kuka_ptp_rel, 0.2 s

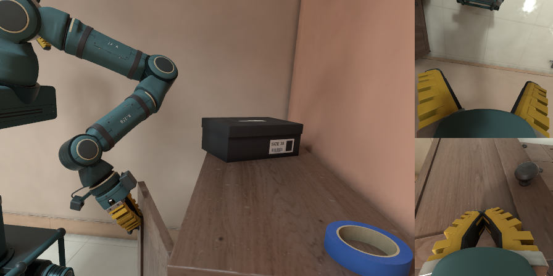R joints 61 87 -51 125 -20 -86 45, -36 -506 147, 15 -54 -83, 97 25 1, 0. L joints -25 19 -7 117 -21 53 32, 452 94 568, 0 0 -100, 0 100 0, 87. Torso joints 183. Camera -580 -709 466, 98 7 -20, 9 -99 5

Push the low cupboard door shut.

R: PTP_REL {A1 -1.69, A2 -3.50, A3 1.49, A4 -2.66, A5 2.69, A6 6.37, A7 2.51}
L: PTP_REL {A1 -0.01, A2 -0.07, A3 0.00, A4 0.08, A5 -0.02, A6 -0.02, A7 0.02}
